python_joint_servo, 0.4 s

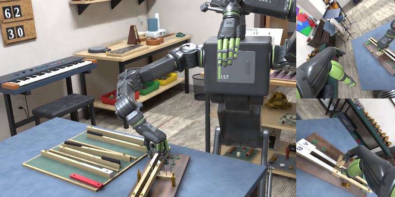R joints 72 45 -73 69 112 -76 -76, 537 -235 899, 4 0 -100, -6 100 0, 26, tips 15 26 125, 23 67 126, 5 66 125, -10 41 66, -21 39 60. L joints 129 17 -83 95 93 -97 78, 427 -4 1251, 0 0 -100, -100 0 0, 96, tips 15 12 123, 21 -106 124, 4 -106 125, -13 -107 122, -28 -104 102. Torso joints 415. Base. Camera 1752 185 1556, -89 -32 -32, -32 94 -5
right.servo_j([1.260, 0.783, -1.277, 1.201, 1.949, -1.330, -1.335])
right.gripper.move(0.026)
right.move_thumb(0.015, 0.026, 0.125)
right.move_index(0.023, 0.067, 0.126)
right.move_middle(0.005, 0.066, 0.125)
right.move_ring(-0.010, 0.041, 0.066)
right.move_little(-0.021, 0.039, 0.060)
left.servo_j([2.255, 0.297, -1.456, 1.657, 1.618, -1.694, 1.365])
left.gripper.move(0.096)
left.move_thumb(0.015, 0.012, 0.123)
left.move_index(0.021, -0.106, 0.124)
left.move_middle(0.004, -0.106, 0.125)
left.move_ring(-0.013, -0.107, 0.122)
left.move_little(-0.028, -0.104, 0.102)
torso.move(0.415)
base.move(0.000, 0.000, 0.000)

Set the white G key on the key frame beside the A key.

right.servo_j([1.211, 1.046, -1.254, 1.531, 1.897, -1.147, -1.010])
right.move_thumb(0.015, 0.027, 0.124)
right.move_middle(0.006, 0.067, 0.125)
right.move_ring(-0.010, 0.041, 0.067)
